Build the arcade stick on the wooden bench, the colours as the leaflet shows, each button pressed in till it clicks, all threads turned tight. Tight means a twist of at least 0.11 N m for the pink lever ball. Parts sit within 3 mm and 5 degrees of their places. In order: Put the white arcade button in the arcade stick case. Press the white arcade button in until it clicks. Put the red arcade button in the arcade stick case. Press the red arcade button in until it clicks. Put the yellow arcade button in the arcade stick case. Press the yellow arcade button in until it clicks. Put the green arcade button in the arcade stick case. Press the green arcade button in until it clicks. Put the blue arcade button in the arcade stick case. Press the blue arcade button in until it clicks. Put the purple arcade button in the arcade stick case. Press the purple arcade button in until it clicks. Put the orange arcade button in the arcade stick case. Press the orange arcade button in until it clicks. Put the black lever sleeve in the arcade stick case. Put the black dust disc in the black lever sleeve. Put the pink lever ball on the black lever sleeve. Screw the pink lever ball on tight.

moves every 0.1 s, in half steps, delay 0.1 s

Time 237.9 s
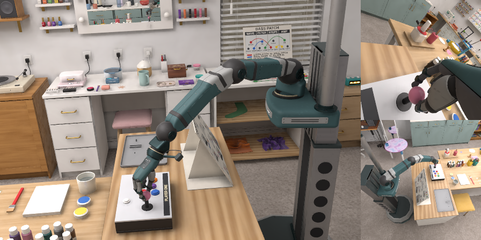C524 R459694530500600500419500442009t501531625i529564625m507544569e545604596

Rt496497500i503503500
Rt497496500i502504500
Rt503494500i497506500
Rt510493500i490507500
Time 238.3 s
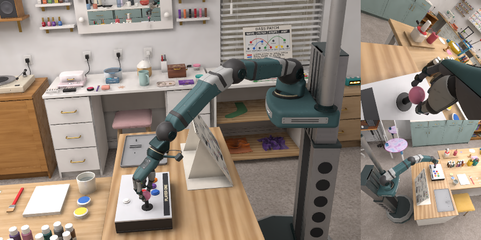C524 R459694530500600500419500442012t498528624i532566625m507544569e545604596

Rt515493500i486506500
Rt499500500i501500500
Rt501500500i499500500m500500502
Rt506498500i494501500m499499505
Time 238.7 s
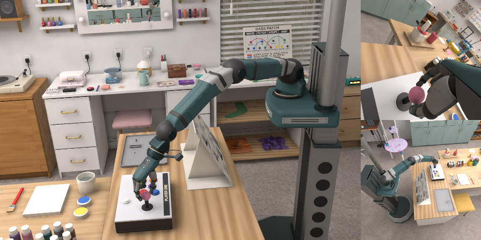C524 R459694530500600500419500442022t509522625i521573625m507544569e545604596

hold
Rt507509500i494498500
Rt502507500i498496500m500500501
Rt501507500
